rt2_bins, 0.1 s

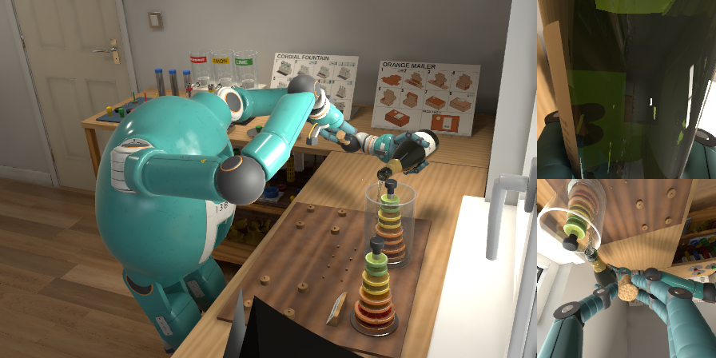R 435 112 358, 20 68 -71, -96 28 0, 18, tips 0 -18 144, 12 15 146, -12 19 146. L 627 314 232, 96 -27 0, 1 3 100, 44, tips 0 36 143, 12 -25 143, -12 -25 143. Base. Camera 743 -1146 880, -34 83 -44, 93 35 -6

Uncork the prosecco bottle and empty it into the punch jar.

0 128 128 128 128 128 128 248 128 128 128 128 128 128 128 128 128 128 128 129 129 128 128 196 128 128 128 128 128 128 128 128 128 128 128 128
